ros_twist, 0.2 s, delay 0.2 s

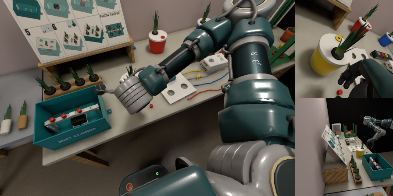R 382 -103 106, -1 0 -100, 85 -53 -1, 22, tips 15 28 125, 24 65 126, 7 65 125, -10 40 66, -21 39 60. Base. Head -22 57. Camera 118 -29 556, 50 -20 -84, -37 -93 0

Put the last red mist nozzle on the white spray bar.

twist: {linear: {x: 0.008, y: -0.077, z: -0.112}, angular: {x: -0.03, y: 0.03, z: -0.51}}
gripper: {position: 0.021}
thumb: {thumb_x: 0.000, thumb_y: 0.000, thumb_z: 0.000}
index: {index_x: 0.000, index_y: 0.000, index_z: 0.000}
middle: {middle_x: 0.000, middle_y: 0.000, middle_z: 0.000}
ring: {ring_x: 0.000, ring_y: 0.000, ring_z: 0.000}
little: {little_x: 0.000, little_y: 0.000, little_z: 0.000}
cmd_vel: {linear: {x: 0.000, y: 0.000}, angular: {z: 0.00}}
head: {pan: 0.00, tilt: 0.00}
